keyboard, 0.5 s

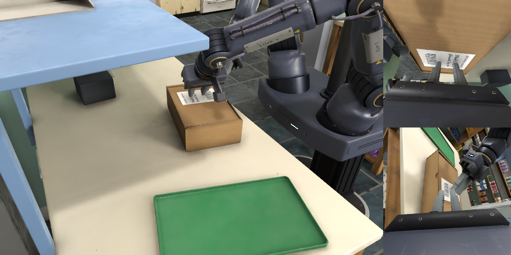R 90 427 891, -33 35 -88, -51 -85 -15, 14. L 12 449 816, -18 81 56, -96 -2 -28, 28. Base. Camera 542, -1 58 82, 100 1 0

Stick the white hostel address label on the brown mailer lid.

R> a12 r28 w76 q12 z17 L> d17 f10 w8
